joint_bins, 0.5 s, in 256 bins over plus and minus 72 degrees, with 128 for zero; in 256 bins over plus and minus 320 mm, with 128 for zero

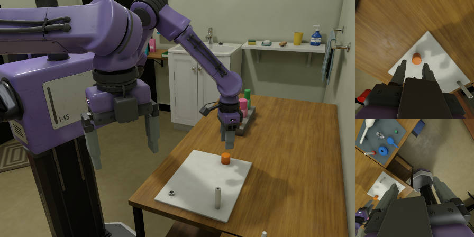R joints 138 20 50 72 102 110 -160, 556 -150 329, 0 0 -100, -36 -93 0, 94. L joints 143 -11 -24 112 48 -49 21, 457 346 90, 0 0 -100, 76 -64 0, 44. Torso joints 685. Base. Camera 921 -404 595, -62 66 -43, 74 67 -3

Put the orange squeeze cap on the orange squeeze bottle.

128 128 128 128 128 128 128 255 127 128 129 128 128 129 129 119 128 128 128 128
